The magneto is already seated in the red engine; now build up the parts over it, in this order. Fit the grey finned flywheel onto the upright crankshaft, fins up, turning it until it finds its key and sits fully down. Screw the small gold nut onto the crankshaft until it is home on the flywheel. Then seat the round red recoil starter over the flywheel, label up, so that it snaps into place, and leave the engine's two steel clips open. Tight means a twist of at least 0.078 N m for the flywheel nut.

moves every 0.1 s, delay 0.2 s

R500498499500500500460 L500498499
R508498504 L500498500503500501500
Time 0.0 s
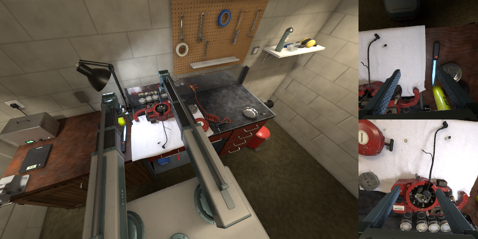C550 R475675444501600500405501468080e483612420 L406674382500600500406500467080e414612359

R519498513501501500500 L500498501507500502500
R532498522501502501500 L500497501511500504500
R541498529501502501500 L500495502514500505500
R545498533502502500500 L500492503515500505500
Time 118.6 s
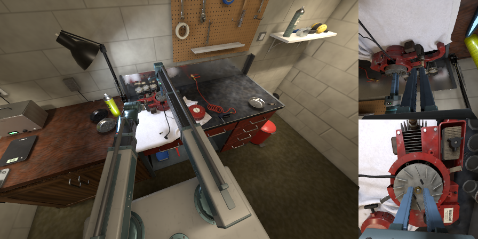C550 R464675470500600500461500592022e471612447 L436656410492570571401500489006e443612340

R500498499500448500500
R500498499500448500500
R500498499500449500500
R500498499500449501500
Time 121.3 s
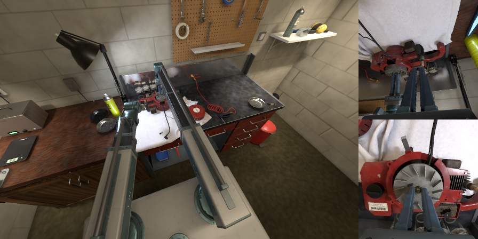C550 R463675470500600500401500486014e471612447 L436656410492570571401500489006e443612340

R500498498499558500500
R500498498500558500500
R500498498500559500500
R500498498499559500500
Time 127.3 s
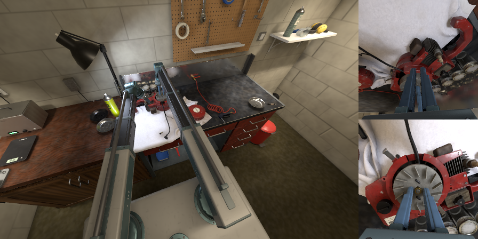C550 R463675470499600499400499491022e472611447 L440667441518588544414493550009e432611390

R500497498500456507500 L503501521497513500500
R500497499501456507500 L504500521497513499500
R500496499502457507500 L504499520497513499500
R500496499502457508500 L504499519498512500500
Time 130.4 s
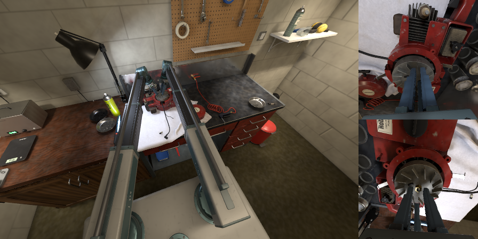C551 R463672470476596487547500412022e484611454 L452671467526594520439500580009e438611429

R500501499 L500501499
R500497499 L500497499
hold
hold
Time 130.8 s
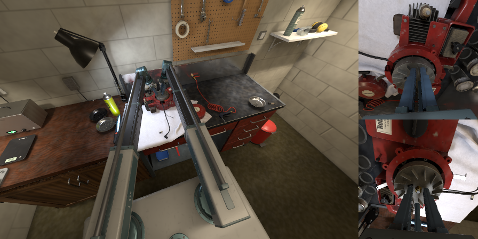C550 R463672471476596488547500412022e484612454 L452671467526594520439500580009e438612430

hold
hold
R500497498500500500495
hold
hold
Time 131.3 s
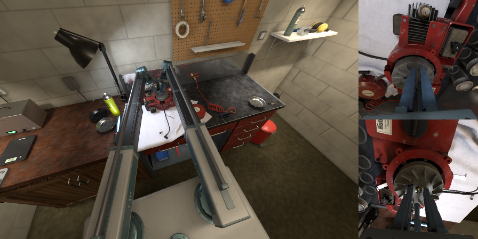C551 R463672470476596487547500411022e484612454 L452671467526594520439500580009e438612429

hold
hold
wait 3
R499497500
hold
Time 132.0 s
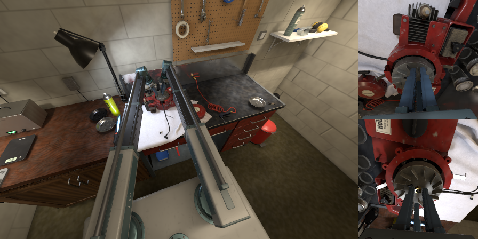C551 R463672470476596487547500412017e484611454 L452671467526594520439500580009e438611429

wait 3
R500498498 L500498499
R500499498 L500500499
R500500499 L500500499
R500497499 L500497499
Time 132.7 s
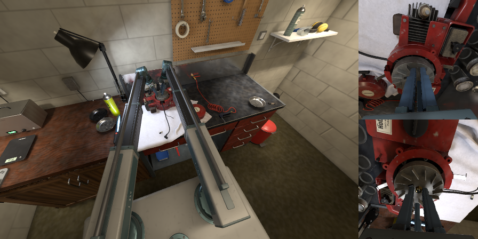C551 R463672470476596487547500411017e484612454 L452671467526594520439500580009e438612429

hold
hold
hold
hold
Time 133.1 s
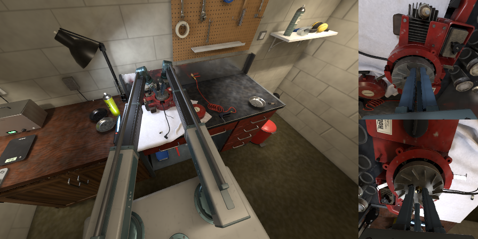C551 R463672470476596487547500411017e484612454 L452671467526594520439500580009e438612429

R498497498
R496497497
hold
hold
hold
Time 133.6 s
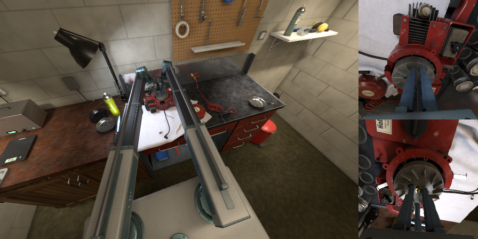C551 R462672470476596487546500411017e483612454 L452671467526594520439500580009e438612429

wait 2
R500498499 L500498499
R500499499 L500499499
R500499499 L500500499
R500497499 L500498499
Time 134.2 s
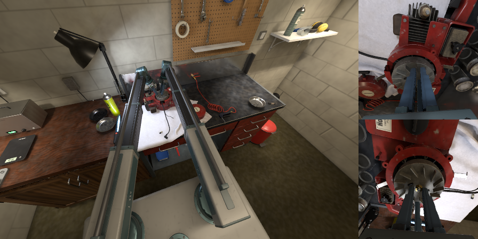C551 R462672470476596487547500412017e483612454 L452671467526594520439500580009e438612429

hold
R500497499 L500497499
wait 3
L501498498
hold
L501497498
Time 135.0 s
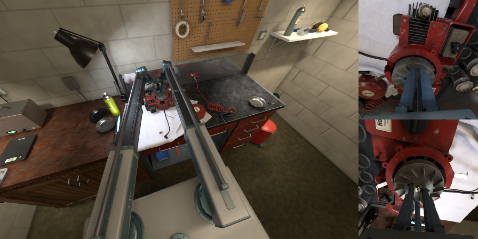C551 R462672470476596487547500411017e483612454 L452671467526594520439500580009e438612429

hold
hold
hold
hold
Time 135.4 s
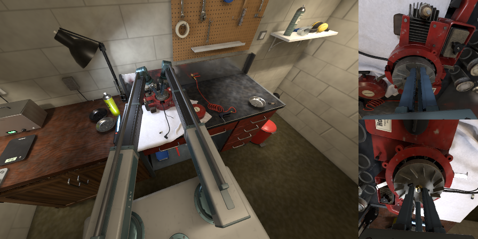C551 R462672470476596487547500412017e483612453 L452671466526594520439500580009e438612429

R500498499 L500498499
R500499499 L500499499
R500499499 L500499499
R500497499 L500497499
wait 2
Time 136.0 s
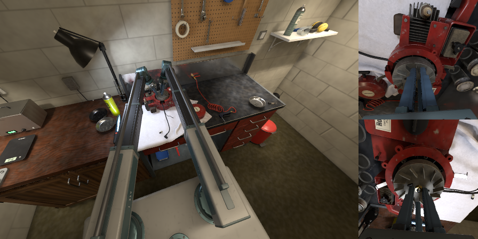C550 R462672470476596487547500411017e483612454 L452671467526594520439500580009e438612429

L500498499
hold
L500498499500500500503
L499498498500500500503
L498498497500500500503
L498498497500500500503
L499498498500500500503
L499498498500500500497
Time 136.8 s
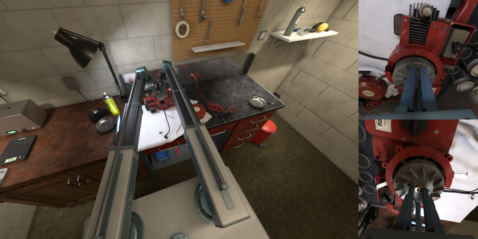C551 R462672470476596487547500411017e483611453 L452671466526594520439500580009e438611429

hold
hold
hold
hold
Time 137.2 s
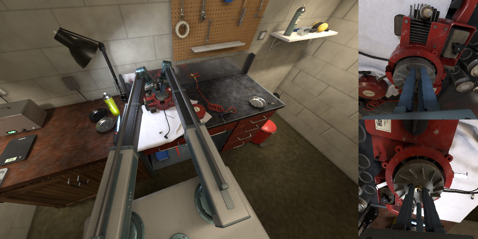C551 R462672470476596487547500412017e483612453 L452671466526594520439500580006e437612428

hold
hold
R500498499 L500498499
R500499499 L500499499
R500499499
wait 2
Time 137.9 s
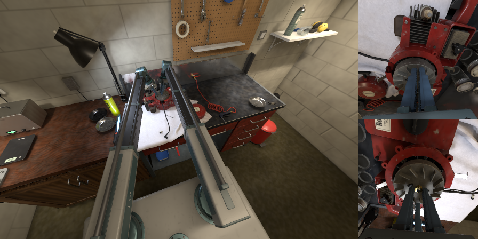C551 R462672470476596487547500412017e483612454 L452671466526594520439500580005e437612428

hold
hold
hold
hold
R500497499500500500483
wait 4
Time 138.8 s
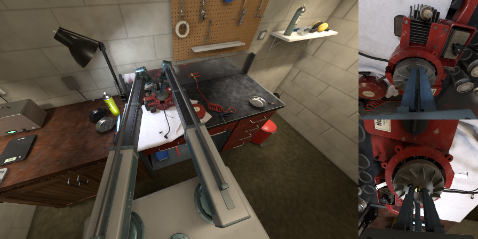C551 R462672470475596487547499411017e483612454 L452671466526594520439500580005e437612428

hold
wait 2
R500498499501501500500
R500498499501502500500
R500497499500503500500
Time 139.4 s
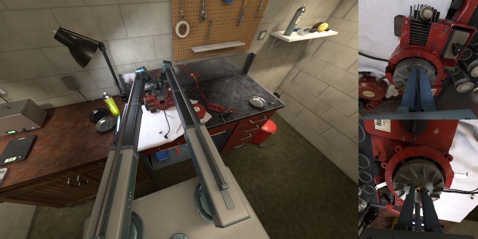C551 R462672470475596487547500412014e483612454 L452671466526594520439500580005e437612428

R500497499500503500500
R500497499500503500500
R499497499500503499500
hold
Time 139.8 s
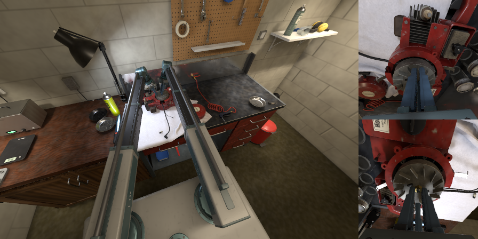C551 R462672470475596488543500410014e484612453 L452671466526594520439500580005e437612428

R499497499500501500500
R500497499500501500500
hold
R500497499500501500500
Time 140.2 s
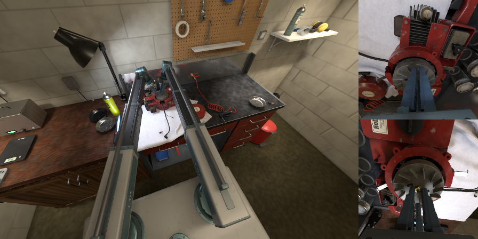C551 R462672470475596489541500409014e484612453 L451671466526594520439500580005e437612428

hold
R499497499500502500500
hold
hold
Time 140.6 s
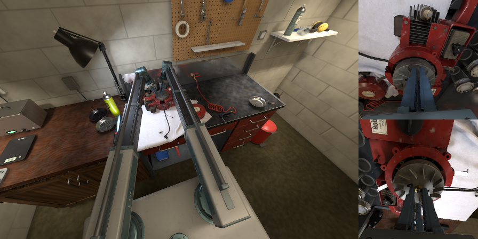C551 R462672470474596489539500408014e484612452 L451671466526594520439500580005e437612428

R499497499500501500500
hold
R500497499500501500500
hold
R499497499500502500500
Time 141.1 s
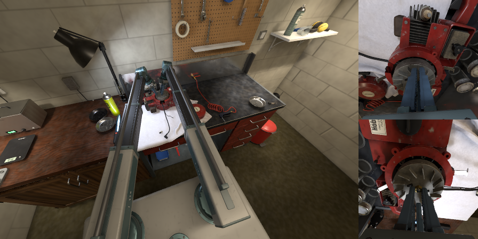C551 R462672470474596489538500408014e484612452 L451671466526594520439500580005e437612428

hold
R500497499500500500500
hold
hold
hold
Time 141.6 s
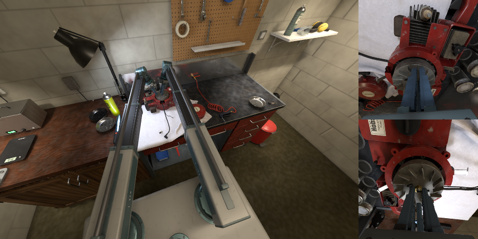C551 R462672470474596489537500407014e484612452 L451671466526594520439500580005e437612428

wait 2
R500497499500501500500
R500497499500502500500
R500497499500503500500
hold
R500497499500502500500
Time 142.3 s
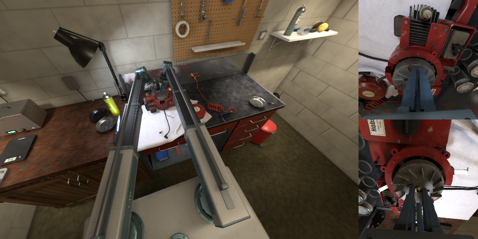C551 R462672470474596490536500407014e484612452 L451671466526594520439500580005e437612428

hold
hold
R500497499500502500500
hold
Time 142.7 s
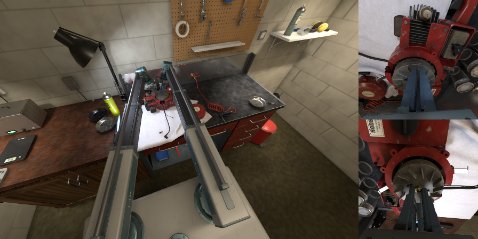C551 R462672470474596490534500406014e485612451 L451671466526594520439500580005e437612428

hold
R500497499500500500500 L500497499
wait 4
R500497499500501500500
R500497499500502500500
R500497499500503500500
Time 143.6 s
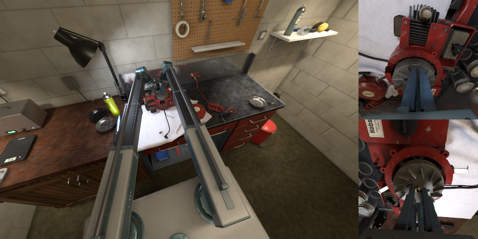C551 R462672470474596490533500406014e485612451 L451671466526594520439500580005e437612428

R500497499500503500500
hold
R500497499500502500500
hold
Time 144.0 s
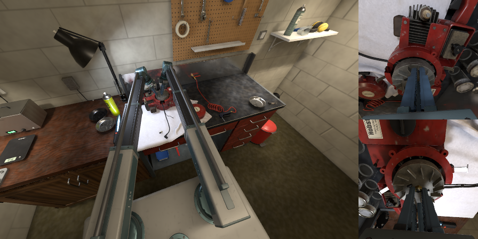C551 R462672470473596491530500405014e485612451 L451671466526594520439500580005e437612428

hold
R500497499500501500510
R500497499500501500503
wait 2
R500498500
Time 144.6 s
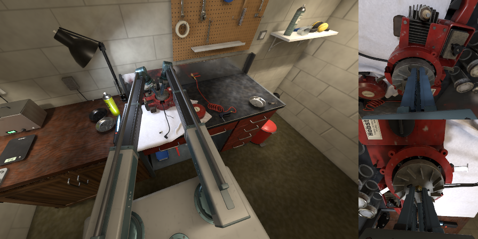C551 R462672470473596491529499404014e485612451 L451671466526594520439500580006e437612428

hold
hold
R500495500 L501495498
R500489500e499491500 L501489498e500491501
R501480499e500484500 L501480498e500484501
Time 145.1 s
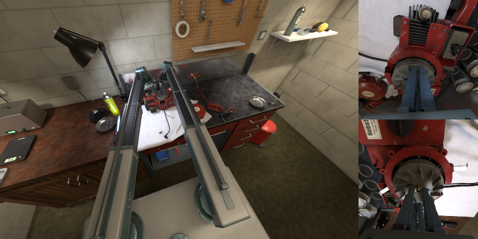C551 R462672470473596491529499404017e485612451 L451671466526594520439500580005e437612428

R501475498e500479500 L500475498e499479501
R500476498e499479500 L499476499e499479502
R499483499e499486501 L499483500e499486502
hold
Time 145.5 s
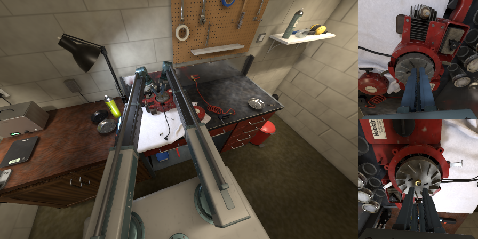C551 R462672470473596491528499404017e485613451 L452671466526594520439500580005e437613428

hold
hold
hold
R512498497501500499540 L504498495500500501525
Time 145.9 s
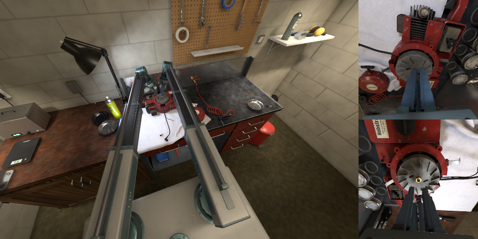C551 R462672470473596491528499404017e485611451 L451671466526594520439500580005e437611428

R525499496502499498540 L509498491499501502500
R538499494502498497540 L515499487499502503500
R548499493502497497540 L519500484499502503500
R555500492502497496540 L525500481498502504500
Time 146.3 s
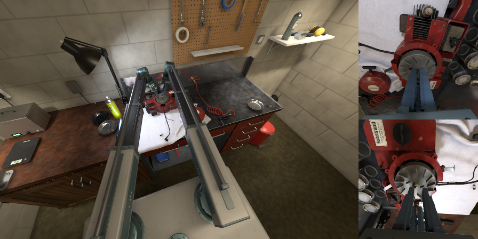C551 R472673468476597493530500405017e492612448 L455672463524595519441499580005e442612426

R558500491502497495540 L532501480497503505500
R560500491502497495540 L538500480497503505500
R560500491502497495529 L543500480497503505500
R559499491502497495500 L545500479497503505500
